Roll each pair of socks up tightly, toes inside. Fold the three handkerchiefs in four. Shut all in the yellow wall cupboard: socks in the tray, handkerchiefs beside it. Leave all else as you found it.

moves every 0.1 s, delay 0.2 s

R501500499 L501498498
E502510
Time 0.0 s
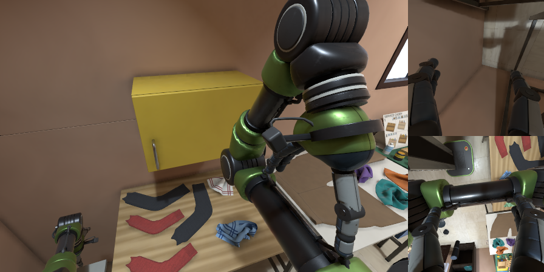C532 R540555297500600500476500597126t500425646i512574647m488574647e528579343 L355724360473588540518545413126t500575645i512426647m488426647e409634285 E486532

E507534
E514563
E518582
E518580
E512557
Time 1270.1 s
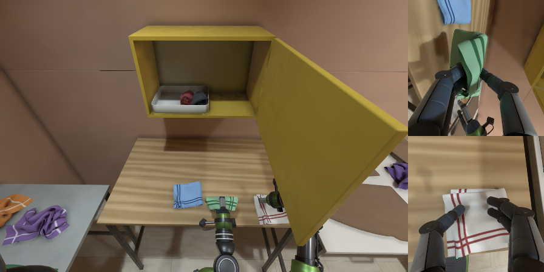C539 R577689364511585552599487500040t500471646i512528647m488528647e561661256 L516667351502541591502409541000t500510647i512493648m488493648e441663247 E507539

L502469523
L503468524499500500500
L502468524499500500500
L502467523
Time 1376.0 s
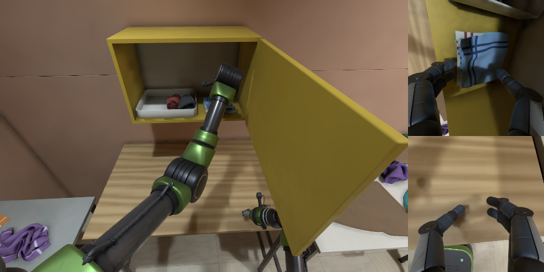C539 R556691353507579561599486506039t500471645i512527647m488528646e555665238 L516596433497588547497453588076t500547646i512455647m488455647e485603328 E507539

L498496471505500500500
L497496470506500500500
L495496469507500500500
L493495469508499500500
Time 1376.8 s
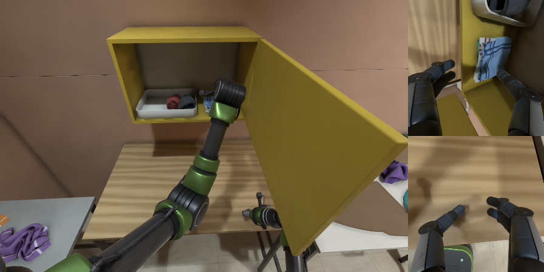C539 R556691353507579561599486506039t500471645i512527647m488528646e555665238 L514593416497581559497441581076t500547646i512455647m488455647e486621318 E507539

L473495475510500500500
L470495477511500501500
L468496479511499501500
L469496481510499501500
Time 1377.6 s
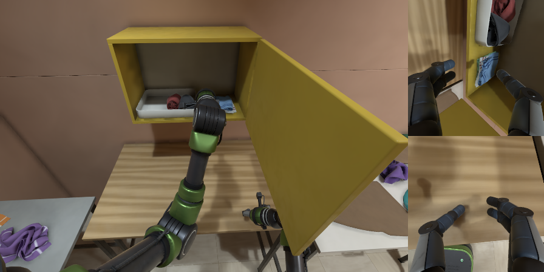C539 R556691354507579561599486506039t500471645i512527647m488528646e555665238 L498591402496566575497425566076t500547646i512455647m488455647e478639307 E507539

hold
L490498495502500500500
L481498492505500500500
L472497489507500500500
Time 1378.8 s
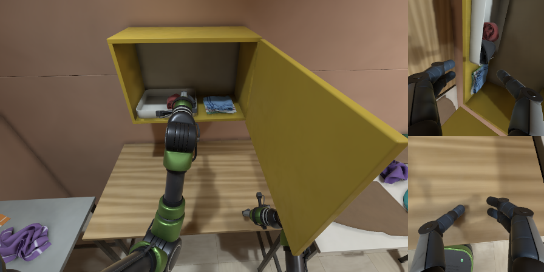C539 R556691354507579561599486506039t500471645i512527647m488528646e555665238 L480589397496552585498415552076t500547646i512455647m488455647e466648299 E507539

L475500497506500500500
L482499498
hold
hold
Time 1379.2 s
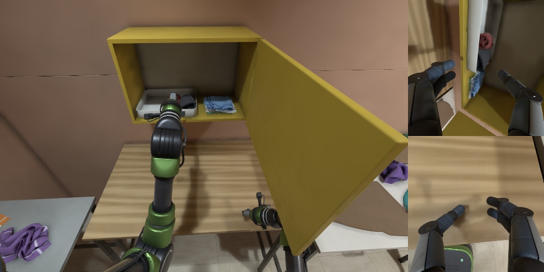C539 R557689352508579561599486506039t500471645i512527647m488528646e556663236 L473586394497547588499412547076t500547646i512455647m488455647e462649295 E507539

hold
hold
hold
R505499498500501500500 L494508500499498501500
R510499497500502501500 L488516502498497501500
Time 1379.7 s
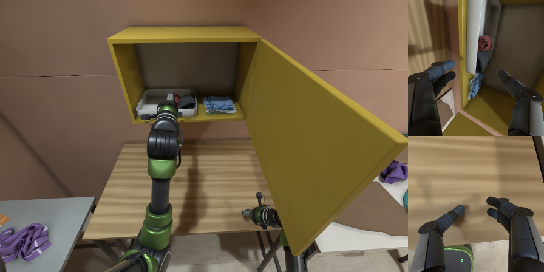C539 R557689352508579561599486506039t500471645i512527647m488528646e556663236 L471586394497546589499411546076t500547646i512455647m488455647e460650294 E507539

R514498496500503502500 L483523502497496501500
R516497496500503502500 L482525502497495501500
R516496496499503503500 L482525502497495501500
R517496495499504503500 L482525501497495502500
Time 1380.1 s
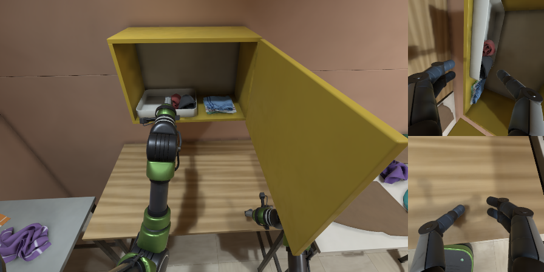C539 R561689351508579560599488504039t500471645i512527647m488528646e556663236 L468592395493548588498412548076t500547646i512455647m488455647e459651292 E507539

R517496495499504503500 L481525501497496502500
R517495495499504503500 L481525500497496502500
R517494495499504503500 L481525499497496501500
R516494495499504503500 L481525498497496501500
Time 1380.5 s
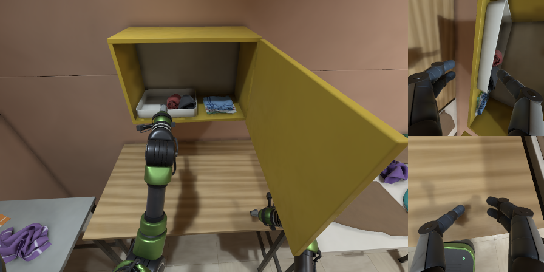C539 R566688350507580559600491500039t500471645i512527647m488528646e556663236 L462600396488551585497414551076t500547646i512455647m488455647e456654287 E507539

R516494494499505503500 L481525498497496501500
R514493494499505503500 L481525498497496502500
R514493494499505503500 L482525497497496502500
R513492494499505504500 L481526496497495502500
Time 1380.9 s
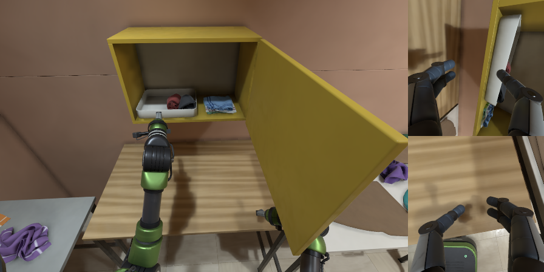C539 R572686348507581558600495495039t500471645i512527647m488528646e557663237 L455609396484553583496416553076t500547646i512455647m488455647e453656283 E507539

R512492494499506504500 L482526495497496501500
R511490494499506504500 L482525495497496501500
R511490494499506504500 L482525494496496501500
R510489493499506504500 L482525494497496502500
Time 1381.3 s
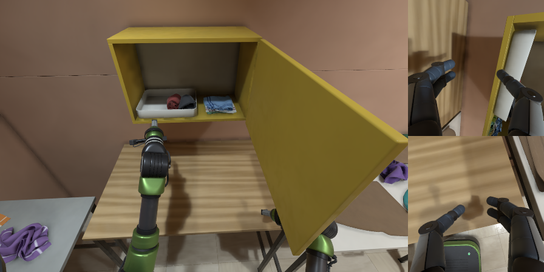C539 R576683346507582556599499489039t500471645i512527647m488528646e557663237 L449618395479556580495417556076t500547646i512455647m488455647e451658277 E507539

R509489493499506504500 L482525493497496502500
R508489493499506504500 L482525493497496502500
R507489494499506504500 L482525492496496501500
R507489494499505504500 L482525492496497501500
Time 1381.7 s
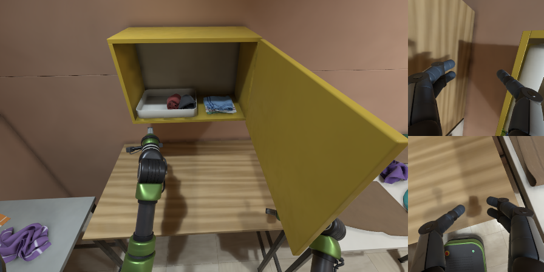C539 R579680344507583555598504482039t500471645i512527647m488528646e557663237 L443626393474558577494419559076t500547646i512455647m488455647e450660272 E507539

R506489495499505504500 L483525491497497501500
R505490495499504503500 L484524491497497502500
L488517493
R501496497
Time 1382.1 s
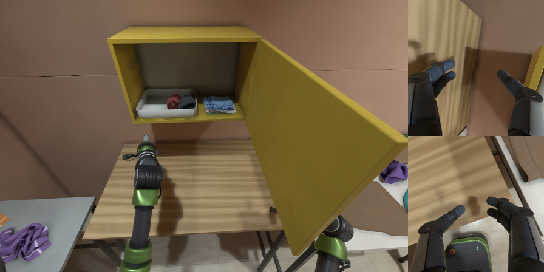C539 R579678341506584554597508476039t500471645i512527647m488528646e556664235 L435636388470561573492422562076t500547646i512455647m488455647e446662264 E507539

hold
R500499499
hold
hold
hold
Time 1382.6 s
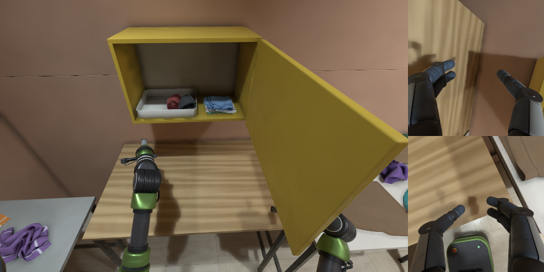C539 R580677340506585553596509475039t500471645i512527647m488528646e556664236 L433639387468562572492423563076t500547646i512455647m488455647e446663262 E507539

hold
hold
L501500499
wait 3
B499500501
B491500505
B477499514
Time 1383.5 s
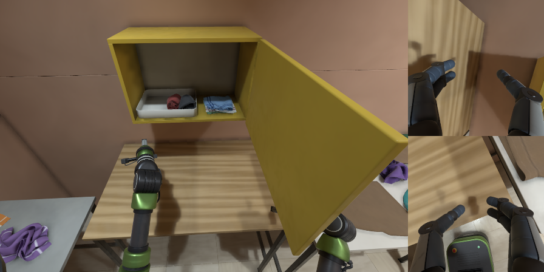C539 R580677340506585553596509475039t500471645i512527647m488528646e556664236 L433639387468562572492423563076t500547646i512455647m488455647e446663261 E507539

B462499524
B450498532
B443498536
L499498498 B442497537
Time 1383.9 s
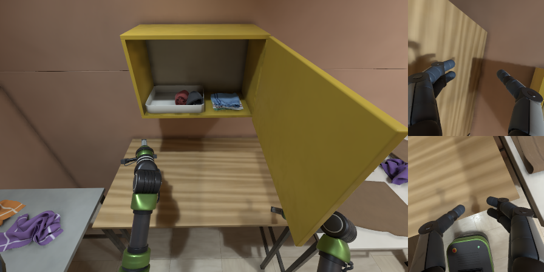C539 R579674336506585553596509475039t500471645i512527647m488528646e555661233 L432637383468562572492423563076t500547646i512455647m488455647e446660260 E507539

B447497534
B458498528
B472499518
B488500508
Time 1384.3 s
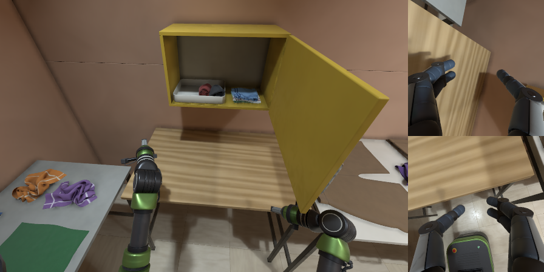C539 R584674341506584553597509476039t500471645i512527647m488528646e562662239 L437637386468562572491422563076t500547646i512455647m488455647e452661265 E507539

hold
hold
hold
hold
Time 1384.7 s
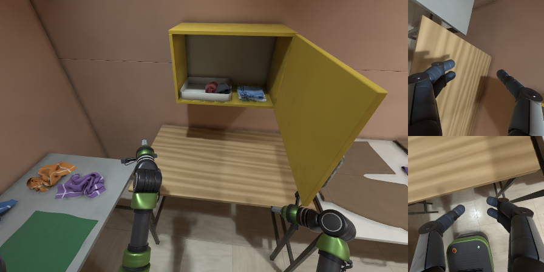C539 R582677341506584553596509475039t500471645i512527647m488528646e558664237 L436640389469562572493423563076t500547646i512455647m488455647e448663263 E507539

hold
hold
hold
hold
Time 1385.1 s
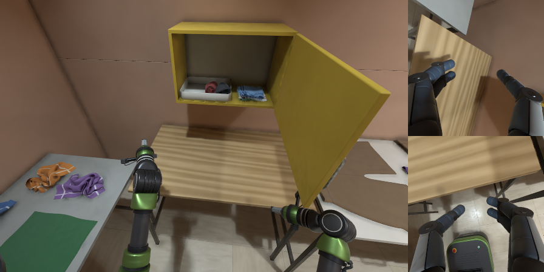C539 R580677340506584553596509475039t500471645i512527647m488528646e556664236 L433639387468562572492423563076t500547646i512455647m488455647e446663262 E507539

hold
hold
hold
hold
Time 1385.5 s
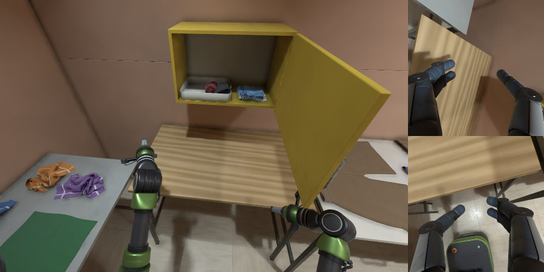C539 R580677341506585553596509475039t500471645i512527647m488528646e556664236 L433640387468562572492423563076t500547646i512455647m488455647e446663262 E507539

hold
R500504499e500504501 L500504499e500504501
R500511499e500511501 L500511499e500511501
R500520499e500520500 L500520499e500520500
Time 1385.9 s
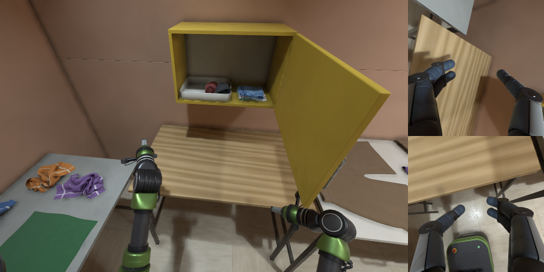C539 R580677341506585553596509475039t500471645i512527647m488528646e556664236 L433640387468562572492423563076t500547646i512455647m488455647e446663262 E507539

R500528499e500525499 L500528499e500525499
R500532500e499527499 L500531499e500527498
R500530499e500527499 L500530499e500527499
R499528499e500527500 L500527499e500527500
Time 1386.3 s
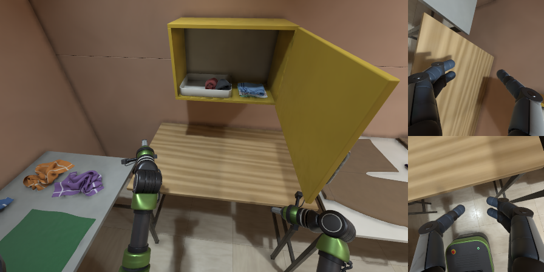C539 R583679339506585553596509475039t500471645i512527647m488528646e559664234 L437642386469562572493423563076t500547646i512455647m488455647e449663260 E507539

R499526499e500527500 L500526499e500527501
R500526499e500527501 L499525499e500527501
R500526499e501527501 L499526499e500527501
R500524499e501527502 L499524499e500527502
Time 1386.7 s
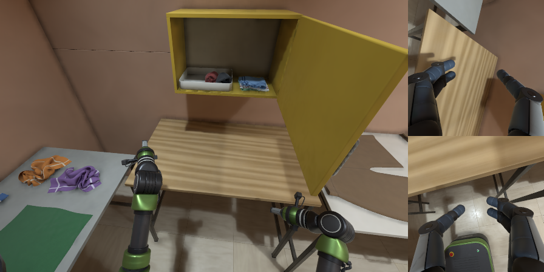C539 R582680338506585553597509475039t500471645i512527647m488528646e558664233 L435642385468562572492423563076t500547646i512455647m488455647e448663259 E507539

R500519500e502526503 L500519499e500526504
hold
hold
L500501499
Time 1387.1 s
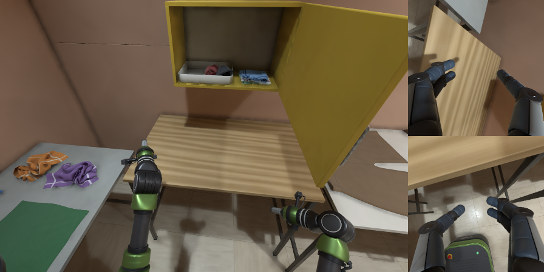C539 R582677342506585553596509475039t500471645i512527647m488528646e558663237 L435640389468562572492423563076t500547646i512455647m488455647e448662263 E507539

hold
hold
R508488503504501502500t500501500i500498499
R517476507507501505500t500507498i500493498m500495499
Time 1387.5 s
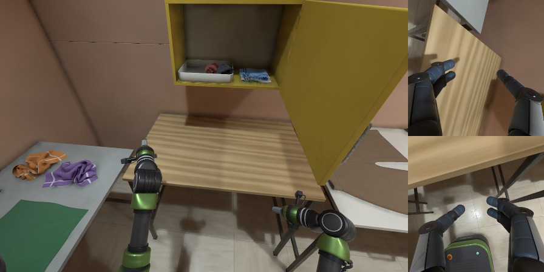C539 R582676342506585553596509475039t500471645i512527647m488528646e558663238 L435638389468562572492423563076t500547646i512455647m488455647e448662263 E507539

R524465509511501507500t500503500i500496500m500497500
R526461509512501507500t500506499i500495499m500495499
R526460507512501506500t500514496i500489497m500488497
R525459505512501505500t500502500i500498500m500498500
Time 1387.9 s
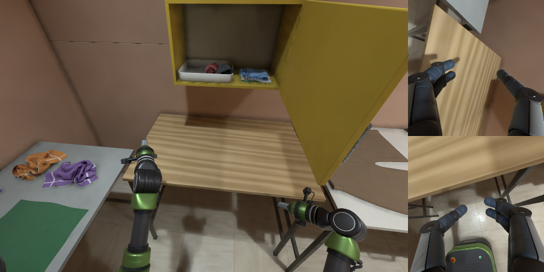C539 R587668345502580560596516475032t500475645i512523646m488525646e560663241 L435639389468562572492423563076t500547646i512455647m488455647e448662263 E507539

R524459503512500505500t500507498i500495499m500494499
R523458502512499504500t500492503i500506502m500505502
R523457500513498504500t500494502
R522457498513498503500
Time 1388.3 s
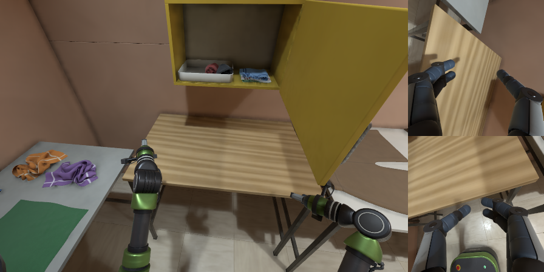C539 R595655347498571570594525477018t500483643i512517645m488518645e565662245 L435639389468562572492423563076t500547646i512455647m488455647e448662263 E507539

R520456497513498503500
R519456495512497502500
R517456493512496502500
R517456492512496502500
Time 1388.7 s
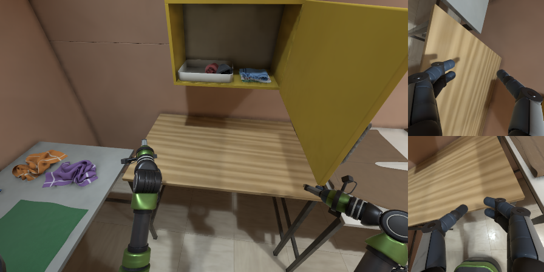C539 R602640347493560579593532484029t500476645i512522646m488523646e571661249 L435639389468562572492423563076t500547646i512455647m488455647e448662263 E507539

R516456490513496501500
R516456488513496500500
R515456485513496500500
R514457483512496500500
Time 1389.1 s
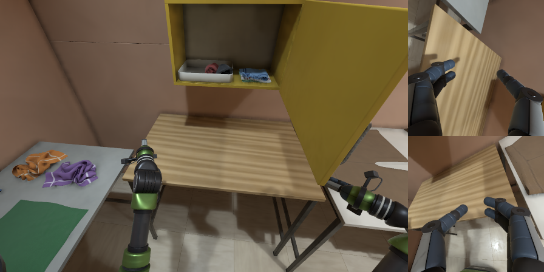C539 R608626344489549587593535493029t500476645i512522646m488523646e578659252 L435639389468562572492423563076t500547646i512455647m488455647e448662263 E507539

R513457482512495499500
R511457481512494498500
R508457480512493498500
R504457479512492498500
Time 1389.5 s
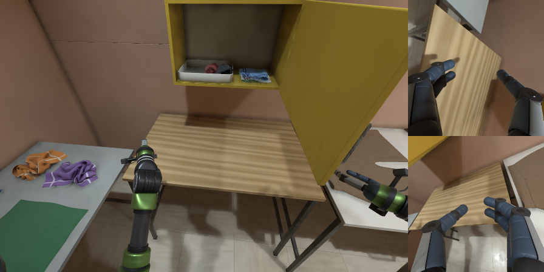C539 R613611339484536592594535502029t500476645i512522646m488523646e585656254 L435639389468562572492423563076t500547646i512455647m488455647e447662263 E507539

R498457479512491497500
R494457480512489496500
R488458481512488496500
R484460482511486496500
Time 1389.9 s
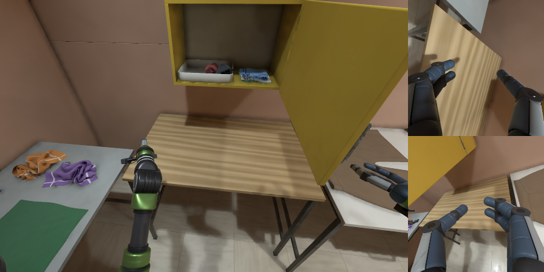C539 R614597333477524594594531515029t500476645i512522646m488523646e592653255 L435638389468562572492423563076t500547646i512455647m488455647e447662263 E507539

R481462483511486496500
R479464483511485496500
R479466482511485496500
R478467480510484496500
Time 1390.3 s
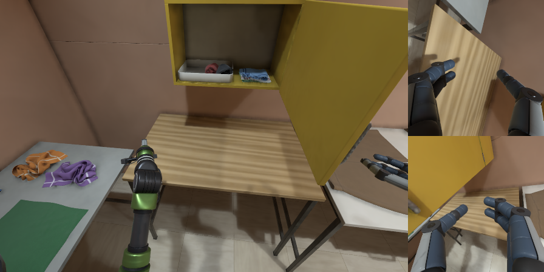C539 R608584327463514592592523533029t500476645i512522646m488523646e599649257 L435639389468562572492423563076t500547646i512455647m488455647e447662263 E507539

R478469479510484495500
R478470479509484495500
R478472479509484495500
R478474478509484496500
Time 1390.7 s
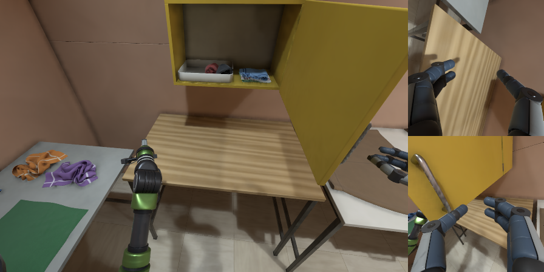C539 R601573321448506585585514551029t500476645i512522646m488523646e604645260 L435638389468562572492423563076t500547646i512455647m488455647e447662263 E507539

R477476478509484496500
R478478479508484496500
R484484485505488497500
hold
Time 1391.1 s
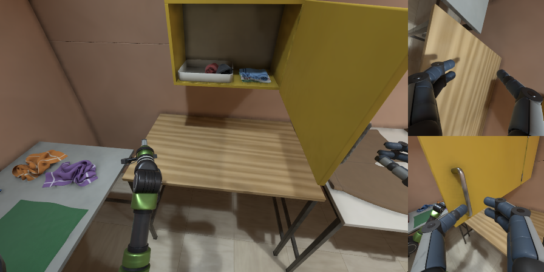C539 R594564314434501575575504566029t500476645i512522646m488523646e609641263 L435638389468562572492423563076t500547646i512455647m488455647e447662263 E507539

R497497496501498499500
hold
hold
hold
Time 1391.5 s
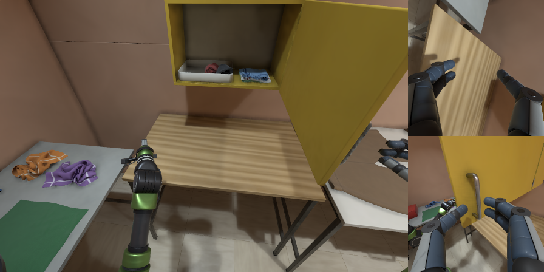C539 R591562311428500570570500572029t500476645i512522646m488523646e611639266 L435639389468562572492423563076t500547646i512455647m488455647e447662263 E507539

hold
R498499499
hold
R497499499
hold
R498499499
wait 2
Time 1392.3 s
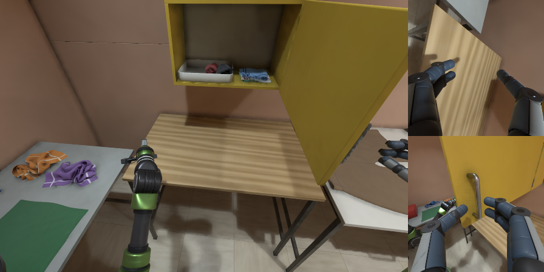C539 R591561311428500570570500572029t500476645i512522646m488523646e611639266 L435638389468562572492423563076t500547646i512455647m488455647e447662263 E507539

R495499503
R492499506
R489499510
R488499511
R488499511
R488499510
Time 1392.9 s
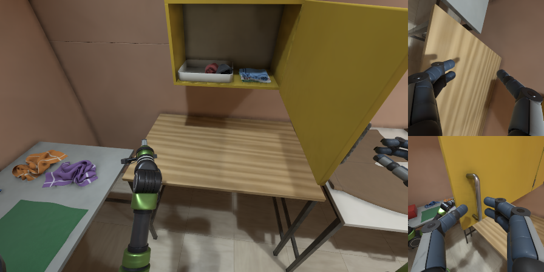C539 R589561313428500570570500572029t500476645i512522646m488523646e610639267 L435638389468562572492423563076t500547646i512455647m488455647e447662263 E507539

R488500510
R488500510
R488499510t500504499i500497499m500497499
R489499509t500502500i500499500m500498500
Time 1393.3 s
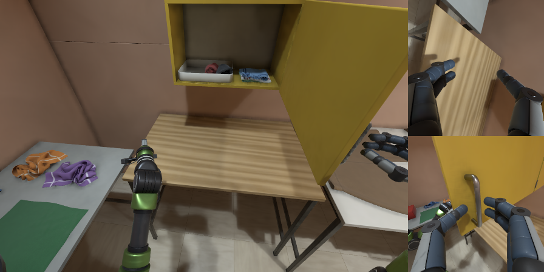C539 R585561316428500570570500572029t500476645i512522646m488523646e608639269 L435638389468562572492423563076t500547646i512455647m488455647e447662263 E507539

R490499508t500505499i500496499m500496499
R491499506t500502501i500498501m500498501
R492499506t500504499i500497500m500497500
R492499505t500510497i500492498m500492498
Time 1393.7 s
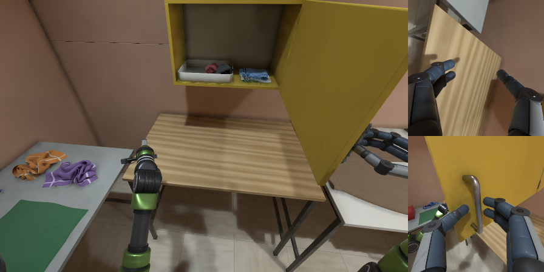C539 R582561320428500570570500572025t500479645i512521646m488521646e606639272 L435639389468562572492423563076t500547646i512455647m488455647e447662263 E507539

R493499505t500501500i500499500m500499500
R494500504t500507498i500494498m500494498
Rt500497502i500501501m500501501
R497499501t500504499i500497499m500497499
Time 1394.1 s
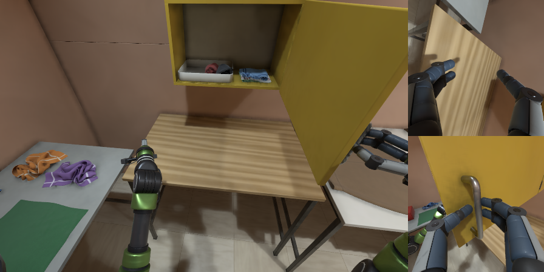C539 R580561322428500570570500572012t500486643i512515645m488515645e604639273 L435639389468562572492423563076t500547646i512455647m488455647e447662263 E507539

Rt500496502i500503502m500503502
Rt500503499i500498500m500498500
Rt500499501i500500501m500499501
Rt500504499i500496499m500496499
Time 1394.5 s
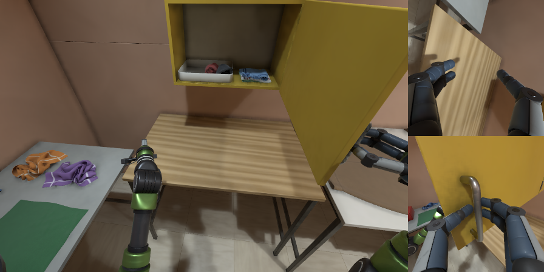C539 R579561323428500570570500572013t500486644i512515646m488515646e604639274 L435639389468562572492423563076t500547646i512455647m488455647e447662263 E507539

Rt500511496i500491497m500491497
Rt500501500i500499500m500499500
Rt500506498i500495498m500494498
Rt500496502i500503501m500503501
Rt500505498i500495499m500495499
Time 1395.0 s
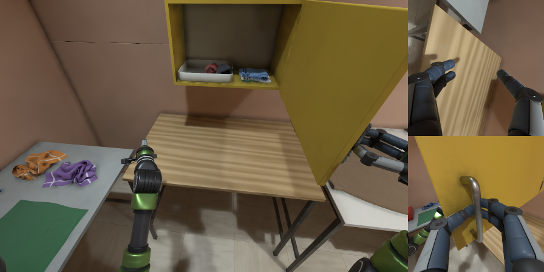C539 R579561323428500570570500572000t500493642i512509644m488509645e604639274 L435639389468562572492423563076t500547646i512455647m488455647e447662263 E507539

Rt500496503i500502502m500502502
Rt500501500i500499500m500499500
Rt500497503i500501502m500501502
Rt500502501i500498501m500497501
hold
Rt500504500i500496500m500495500
Rt500503499i500498499m500497499
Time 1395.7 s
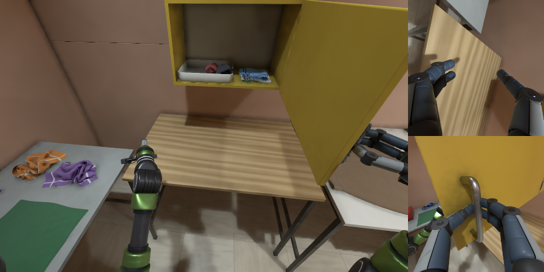C539 R579561323428500570570500572000t500491645i512509646m488509646e604639274 L435639389468562572492423563076t500547646i512455647m488455647e447662263 E507539

Rt500511495i500491496m500491496
Rt500519489i500484493m500484492
Rt500520488i500484492m500483491
Rt500520487i500483491m500483490
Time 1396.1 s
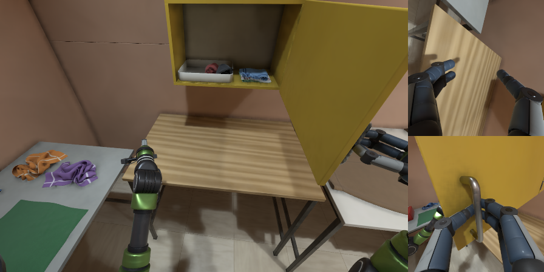C539 R579561323428500570570500572000t500497644i512504645m488504646e604639274 L435639389468562572492423563076t500547646i512455647m488455647e447662263 E507539

Rm500483491
hold
Rt500518489
hold
R499499497
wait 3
R495499498 L499499499
R490499499500499500500
R486500499500498500500
